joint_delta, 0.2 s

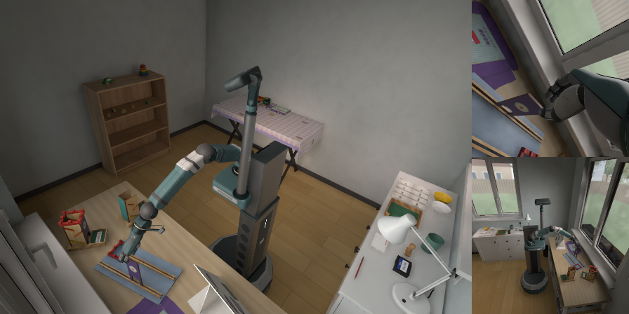R joints -87 58 65 18 -23, 104 745 234, 24 7 -97, -25 97 0, 24, tips 15 27 125, 21 67 125, 4 67 126. Torso joints 704. Base. Camera -636 1031 1284, 49 -66 -56, -77 -64 8

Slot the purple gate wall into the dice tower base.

R498506505487501501t500500500i500500500m500500500 B500500500
